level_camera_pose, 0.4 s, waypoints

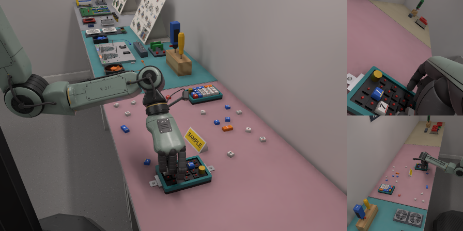R -1 570 597, 3 100 -9, 29 -10 -95, 30, tips 20 23 130, 21 93 135, 8 52 90, -13 48 80. Base. Camera 603, 0 54 84, 100 0 0
R500643399503600491529490405030t500500500i500500500m500500500r500500500 B500500500

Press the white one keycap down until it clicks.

R499644399503599490529489405030t502500500i500497496
